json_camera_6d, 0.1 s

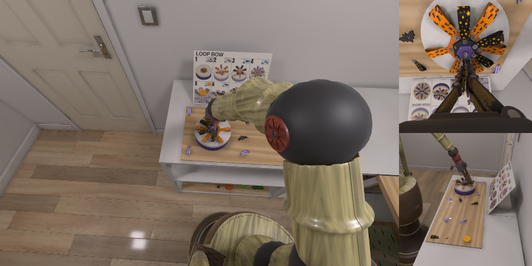R 74 -70 900, 2 6 100, -100 -5 3, 0. Base. Camera 847, 0 -50 -86
{"arm": {"position": [0.074, -0.070, 0.900], "rotation": [-0.050, 0.997, -0.054, -0.998, -0.049, 0.026], "gripper": 0.000}, "base": [0.000, 0.000, 0.000]}

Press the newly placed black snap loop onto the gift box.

{"arm": {"position": [0.075, -0.063, 0.905], "rotation": [-0.050, 0.997, -0.054, -0.998, -0.049, 0.026], "gripper": 0.000}, "base": [0.000, 0.000, 0.000]}
